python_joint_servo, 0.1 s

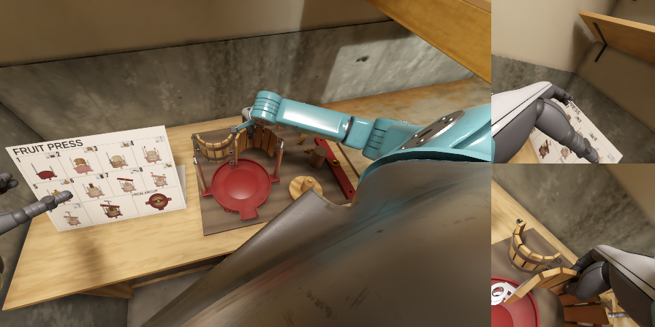R joints 18 50 -30 104 19 -71 61, 465 -376 167, 0 0 -100, 90 -44 0, 2, tips 15 36 124, 22 53 125, 4 54 125. L joints 6 33 -26 144 -3 -61 113, 432 120 400, 55 -77 -32, -81 -59 1, 96, tips 15 12 123, 21 -106 124, 4 -106 125. Torso joints 465. Base. Head -39 55. Camera 82 -46 711, 44 -36 -82, -63 -77 0
right.servo_j([0.307, 0.875, -0.525, 1.819, 0.329, -1.243, 1.070])
right.gripper.move(0.002)
right.move_thumb(0.015, 0.036, 0.124)
right.move_index(0.022, 0.053, 0.125)
right.move_middle(0.004, 0.054, 0.125)
left.servo_j([0.107, 0.573, -0.451, 2.507, -0.047, -1.069, 1.977])
left.gripper.move(0.096)
left.move_thumb(0.015, 0.012, 0.123)
left.move_index(0.021, -0.106, 0.124)
left.move_middle(0.004, -0.106, 0.125)
torso.move(0.465)
base.move(0.000, 0.000, 0.000)
head.move(-0.686, 0.961)

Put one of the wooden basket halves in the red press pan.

right.servo_j([0.353, 0.778, -0.581, 1.856, 0.251, -1.351, 1.107])
right.gripper.move(0.000)
right.move_thumb(0.019, 0.067, 0.110)
right.move_index(0.019, 0.034, 0.116)
right.move_middle(0.005, 0.044, 0.120)
left.servo_j([0.105, 0.574, -0.451, 2.508, -0.047, -1.068, 1.977])
head.move(-0.685, 0.961)
